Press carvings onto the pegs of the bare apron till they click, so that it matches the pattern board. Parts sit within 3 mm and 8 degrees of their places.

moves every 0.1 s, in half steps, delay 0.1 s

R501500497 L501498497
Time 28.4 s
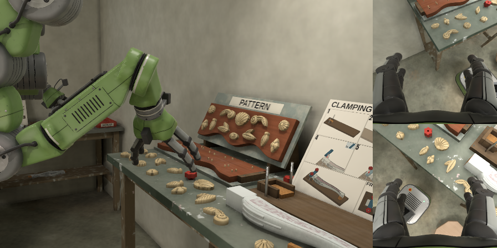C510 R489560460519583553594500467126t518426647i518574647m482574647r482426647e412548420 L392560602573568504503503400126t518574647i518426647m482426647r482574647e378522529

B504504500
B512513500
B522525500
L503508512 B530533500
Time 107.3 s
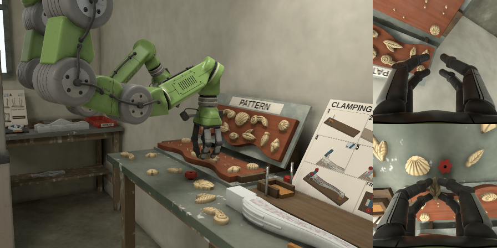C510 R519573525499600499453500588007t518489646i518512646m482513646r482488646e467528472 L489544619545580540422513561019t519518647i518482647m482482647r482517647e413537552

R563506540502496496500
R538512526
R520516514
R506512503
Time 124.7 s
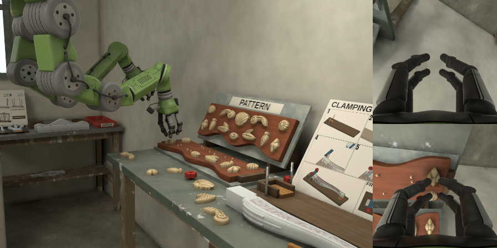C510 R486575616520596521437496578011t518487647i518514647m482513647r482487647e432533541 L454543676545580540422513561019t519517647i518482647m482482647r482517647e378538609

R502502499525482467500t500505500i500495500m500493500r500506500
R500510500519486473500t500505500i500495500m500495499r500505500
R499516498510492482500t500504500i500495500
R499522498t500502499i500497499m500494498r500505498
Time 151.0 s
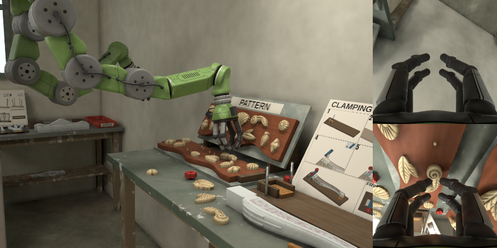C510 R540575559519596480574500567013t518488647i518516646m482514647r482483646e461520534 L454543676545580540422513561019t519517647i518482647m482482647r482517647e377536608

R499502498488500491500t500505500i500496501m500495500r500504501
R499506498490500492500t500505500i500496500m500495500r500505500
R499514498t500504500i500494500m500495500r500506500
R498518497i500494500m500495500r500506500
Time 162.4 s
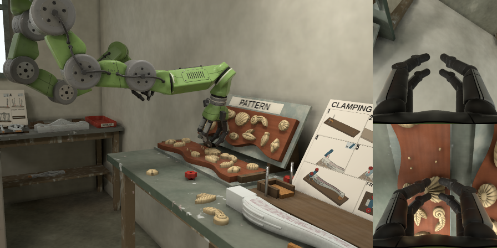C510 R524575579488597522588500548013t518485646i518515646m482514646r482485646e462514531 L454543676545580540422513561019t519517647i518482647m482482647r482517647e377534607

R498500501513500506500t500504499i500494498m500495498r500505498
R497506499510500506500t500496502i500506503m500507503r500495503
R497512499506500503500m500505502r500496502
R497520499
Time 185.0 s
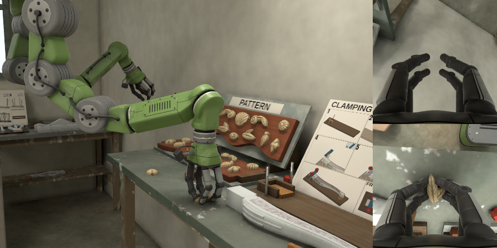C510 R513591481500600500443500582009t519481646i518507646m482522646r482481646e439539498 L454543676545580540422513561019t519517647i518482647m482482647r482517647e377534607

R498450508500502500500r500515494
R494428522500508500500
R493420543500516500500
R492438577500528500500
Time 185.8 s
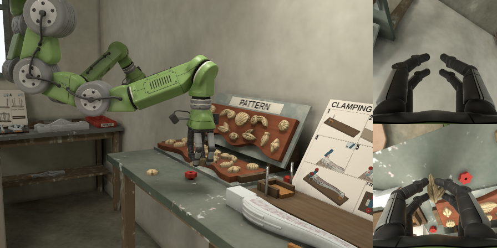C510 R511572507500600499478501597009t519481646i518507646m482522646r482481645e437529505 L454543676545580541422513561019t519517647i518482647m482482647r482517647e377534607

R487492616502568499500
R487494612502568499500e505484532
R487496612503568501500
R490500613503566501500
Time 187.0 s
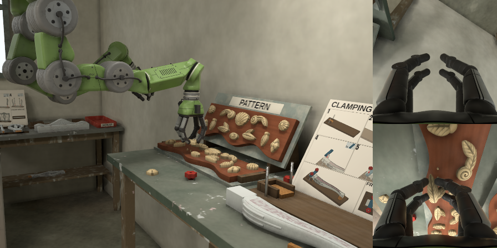C510 R505574582500600499586501551009t519481646i518507646m482522646r482481645e444515533 L454543676545580540422513561019t519517647i518482647m482482647r482517647e377534607

R495514531
R497510511
R499504503
R499500498502500499500
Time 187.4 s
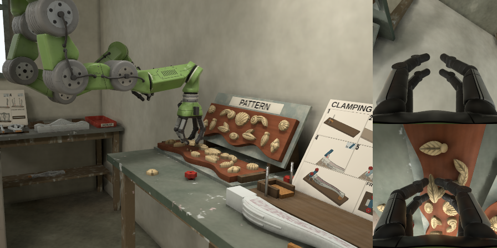C510 R504577589499600499586501550009t519482646i518507646m482522646r482481646e446514538 L454543676545580540422513561019t519517647i518482647m482482647r482517647e376534607

R499500498
Re501508502
hold
hold
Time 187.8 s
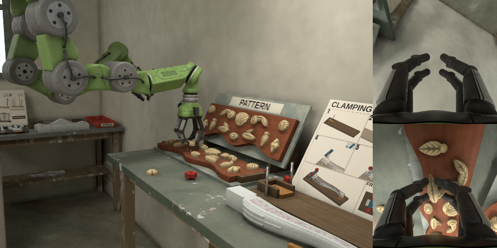C510 R504577589500600500586500550009t519482646i518507646m482522646r482481646e446515538 L454544676545580540422513561019t519517647i518482647m482482647r482517647e377534607

hold
hold
R496502498500504500500
R495506496502510499500
R495508496502510499500
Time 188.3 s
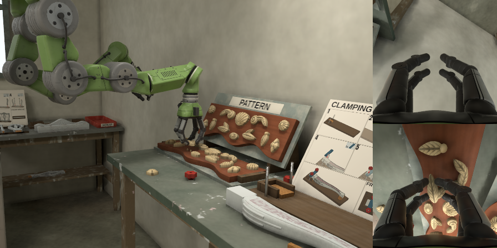C510 R504578589500600500587500549009t519482646i518507646m482522646r482481646e446516538 L454543676545580540422513561019t519517647i518482647m482482647r482517647e377534607

R497510495499510498500
R497512495
R498514497500502500500
R499512498
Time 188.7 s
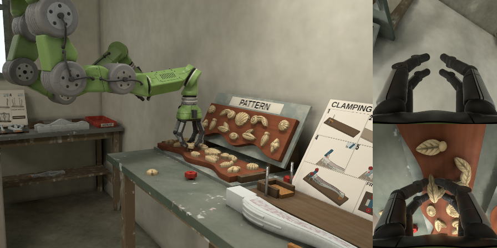C510 R504580588500600500590500543009t519482646i518507646m482522646r482481646e445517537 L454543676545580540422513561019t519517647i518482647m482482647r482517647e377534607

R499512498
R497512499
R497510499
hold
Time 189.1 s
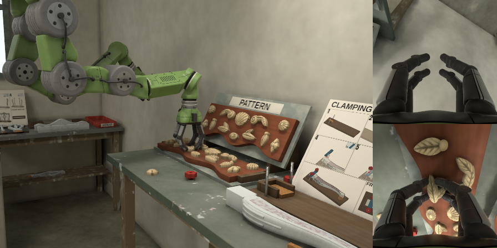C510 R504583588500600500590500543009t519482646i518507646m482522646r482481645e445518537 L454543676545580540422513561019t519517647i518482647m482482647r482517647e377534607

R499504498i500484492
hold
hold
R497502499t500507498i500492497m500490497r500508498
R497500499t500501500i500499500m500499500r500501500
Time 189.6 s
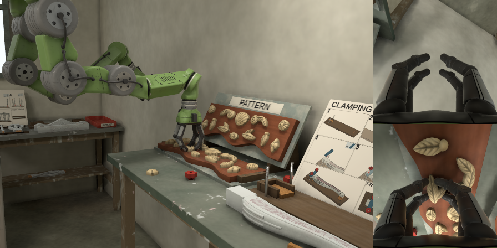C510 R504583588500600500590500543009t519482646i518507646m482522646r482481645e445518537 L454543676545580540422513561019t519517647i518482647m482482647r482517647e377534607

R497498502t500499500i500501500m500501500r500499500
R495496503t500498500i500501500m500501500r500499500
R494492506t500498500i500502500m500501500r500498500
R494486506t500498500i500503500m500502500r500497500
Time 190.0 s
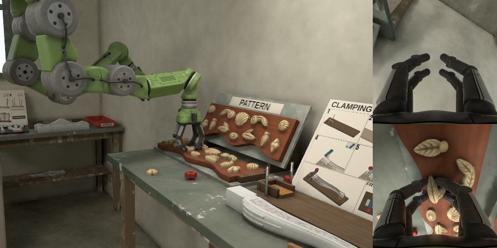C510 R503583588500600500590500543013t519479646i518508646m482525646r482479646e445518538 L454543676545580540422513561019t519517647i518482647m482482647r482517647e377535607

R495478503t500494500i500512500m500506500r500492500
R496474500i500517500m500507500
R497480499i500515500m500504500r500496500
Ri500510500m500499500r500500501
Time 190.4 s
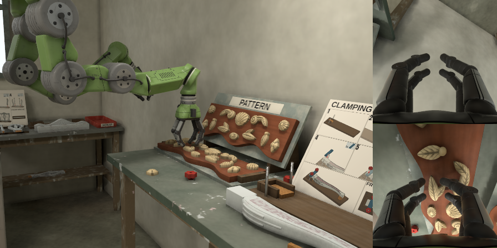C510 R503578590501600500590500543031t519474646i518520646m482531647r482472646e445516538 L454543676545580540422513561019t519517647i518482647m482482647r482517647e377534607

Rm500497500
Rm500496500
Rt500502500i500498500m500498500r500503500e503490501 Le498490497
R498492497503500501500t500505500i500496500m500495500r500506499
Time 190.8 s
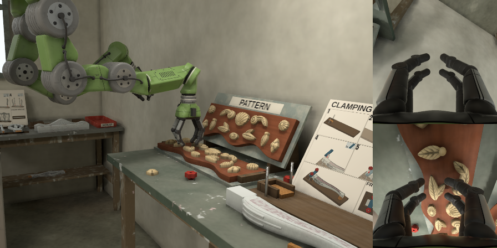C510 R503578590500600500590500543038t519473646i518527646m482528647r482472647e445516538 L454543676545580540422513561019t519517647i518482647m482482647r482517647e377534607

R498486497505500501500m500495500
R500490496506500503500t500505500i500496500m500495500r500505500
R501494497509500504500t500505500i500496500m500495500r500504500
R500498496513500506500t500505500i500496500m500495500r500504500
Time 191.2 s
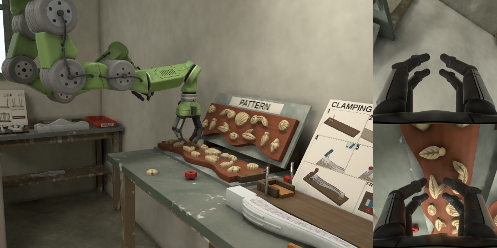C510 R503576589499600504590500543028t519479646i518523646m482523647r482478646e445514537 L454543676545580540422513561019t519517647i518482647m482482647r482517647e376533607

R500496496514500508500t500505500i500496500m500495500r500505500
R500496496516500507500t500505500i500496500m500495500r500504500
R499496494518500508500t500504500i500496500m500495500r500504500
R499496494518500508500t500505500i500496500m500495500r500505500
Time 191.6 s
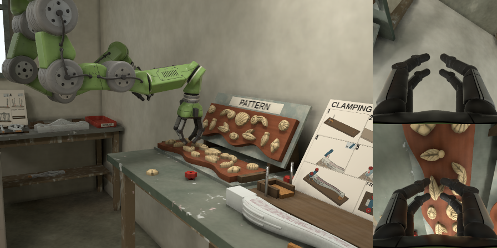C510 R503576589492598517590499543015t519486646i518517646m482517647r482484646e445515532 L454543676545580540422513561019t519517647i518482647m482482647r482517647e376533607

R501496495517500509500t500504500i500496500m500495500
R500496496517500509500t500504500i500496500m500495500r500505500
R500498496516500507500t500504500i500496500m500495500r500505500
R500504496513500506500t500504500i500496500m500495500r500505500
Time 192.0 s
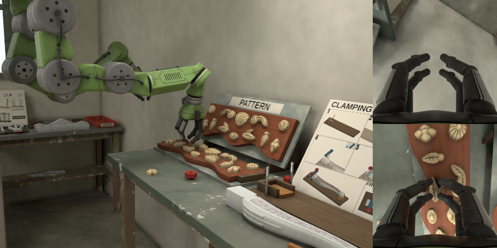C510 R503575589487595528590500543007t519490646i518513646m482512647r482488646e446516530 L454543676545580540422513561019t519517647i518482647m482482647r482517647e376533607

R500510496510500506500t500504500i500496500m500495500r500505500
R498516497506500503500t500504500i500496500m500495500r500505500
R498520497i500496500m500496500r500504500
R499522498i500496500
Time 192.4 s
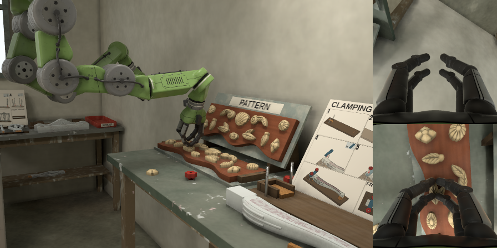C510 R503578588484593534590500543000t519495647i518509646m482507647r482493647e446517528 L454543676545580540422513561019t519517647i518482647m482482647r482517647e376533607

R497528499i500495500
R497532499t500503499i500496499m500495498r500504499
R499536498t500504498i500495497m500493497r500506498
Rt500505498
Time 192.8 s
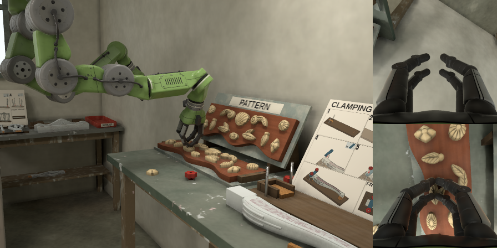C510 R503578589486593534590498543000t519495647i518508647m482506647r482492646e447518528 L453543676545579540422514561019t519517647i518482647m482482647r482517647e376533607

R496536498
hold
Ri500495498r500508499
R496530498t500503498i500495498r500507499 Lt500502500i500498500m500498500r500502500
R496504498t500491501i500506501m500506501r500496502 Lt500508500i500493500m500492500r500508500
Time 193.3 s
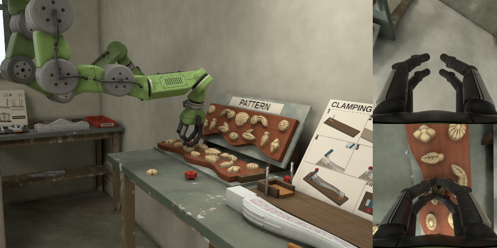C510 R503578589486593533590498543000t519496647i518508646m482506646r482491645e447518528 L453543676545579541422514561019t519518647i518482647m482482647r482517647e376533607

R496470498t500469502i500527502m500528502r500475503 Lt500513500i500487500m500487500r500513500
R499426498t500458500i500540500m500542500r500459501 Lt500516500i500483500m500483500r500517500
R498396497t500464499i500536499m500538499r500463499 Lt500517500i500482500m500482500r500518500
R494400497r500477498 Lt500518500i500481500m500481500r500519500
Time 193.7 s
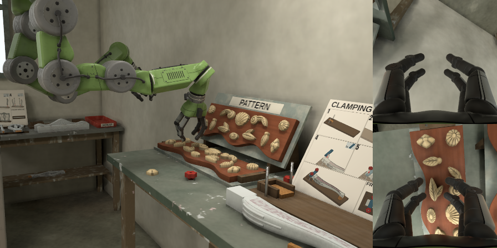C510 R504568589484593534590500543058t519462648i518536648m482535648r482465649e446514528 L455544676545580540422513561048t519532647i518468647m482468647r482531647e376533607

R494418497 Lt500515500i500484500m500484500r500516500
R497442499e510474506
R502464499e510490506
R502482499e507498505 Lt500502499e504500502
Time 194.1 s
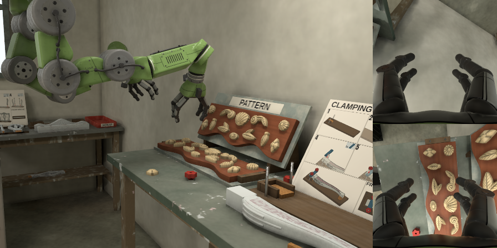C510 R503553588485593534590499543084t519450647i518550647m482550646r482450647e447506528 L454543676545580540422513561082t519549647i518451647m482451647r482549647e376533607

hold
hold
Lr500501500
hold
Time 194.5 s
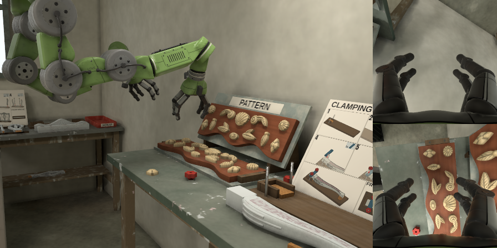C510 R503551588484593534590500543084t519450647i518550646m482550646r482450647e447506528 L454543676545580540422513561084t519551646i518450647m482450647r482550647e376533607

hold
R498502501
hold
hold
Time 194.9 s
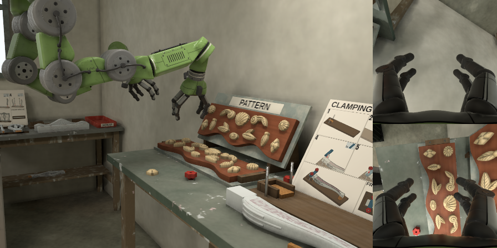C510 R503552589484593534590500543084t519450647i518550646m482550646r482450647e447506528 L454543676545580540422513561084t519551646i518450647m482450647r482550647e376533607

hold
hold
hold
hold
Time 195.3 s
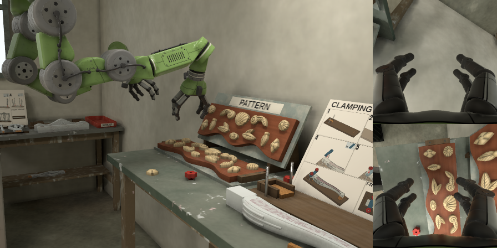C510 R503552589484593534590500543084t519450647i518550646m482550646r482450647e447506528 L454543676545580540422513561084t519551646i518450647m482450647r482550647e376534607

hold
hold
hold
hold
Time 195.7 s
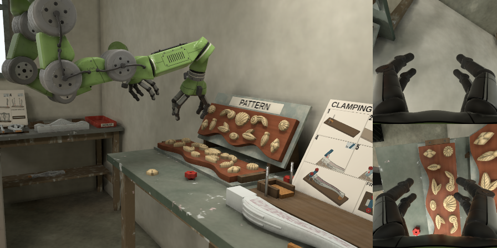C510 R503552589484593534590500543084t519450647i518550646m482550646r482450647e447506528 L454543676545580540422513561084t519551646i518450647m482450647r482550647e376534607

done
